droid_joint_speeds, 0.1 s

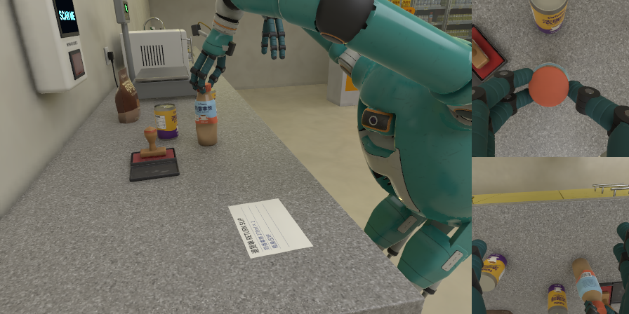R joints 161 80 -92 109 -48 104 154, 381 -201 233, 0 0 -100, 0 100 0, 126, tips 0 -75 146, 12 74 147, -12 74 147. L joints 141 33 -82 70 -78 76 -61, 585 -109 166, 33 -26 -91, -64 -77 -2, 30, tips 0 23 145, 12 -24 147, -12 -23 146. Torso joints 384. Camera 654 757 325, -15 -91 -39, -98 18 -3

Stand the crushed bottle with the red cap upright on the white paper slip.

[0.00, -0.01, 0.00, -0.01, 0.00, 0.00, 0.00, 0.00, 0.000, 0.000, 0.000, 0.000, 0.000, 0.000, 0.000, 0.000, 0.000, 0.10, 0.31, 0.08, 0.17, 0.09, 0.17, 0.01, 0.88, 0.000, 0.000, 0.000, 0.000, 0.010, -0.005, 0.000, 0.000, 0.000, 0.000]
